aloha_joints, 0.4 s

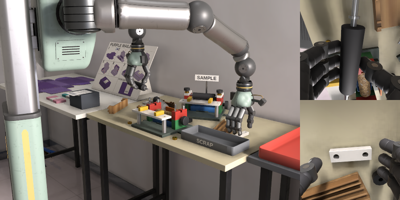R joints 91 17 -126 52 -62 21 -68, 670 -239 37, 0 -1 -100, -95 -32 0, 82, tips 0 -51 145, 23 49 146, 0 49 147, -23 49 147. L joints 110 35 -113 131 -71 4 9, 391 142 162, 0 0 -100, 100 8 0, 22, tips 0 20 144, 23 -20 146, 0 -20 146, -23 -20 146. Torso joints 738. Base. Camera -175 -1300 485, 38 89 -25, 92 -40 -1
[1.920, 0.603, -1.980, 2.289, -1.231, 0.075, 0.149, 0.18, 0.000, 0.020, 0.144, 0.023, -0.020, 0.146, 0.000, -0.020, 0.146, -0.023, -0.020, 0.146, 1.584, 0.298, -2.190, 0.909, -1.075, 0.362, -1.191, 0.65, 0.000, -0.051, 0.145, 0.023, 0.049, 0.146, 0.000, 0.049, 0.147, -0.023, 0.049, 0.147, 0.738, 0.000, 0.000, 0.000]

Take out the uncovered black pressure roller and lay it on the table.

[1.768, 0.713, -2.114, 2.296, -1.166, -0.155, -0.100, 0.06, 0.000, -0.005, 0.132, 0.023, -0.005, 0.141, 0.000, -0.004, 0.140, -0.023, -0.005, 0.141, 1.586, 0.298, -2.191, 0.909, -1.076, 0.364, -1.191, 0.66, 0.000, -0.051, 0.145, 0.023, 0.049, 0.146, 0.000, 0.049, 0.147, -0.023, 0.049, 0.147, 0.737, 0.000, 0.000, 0.000]
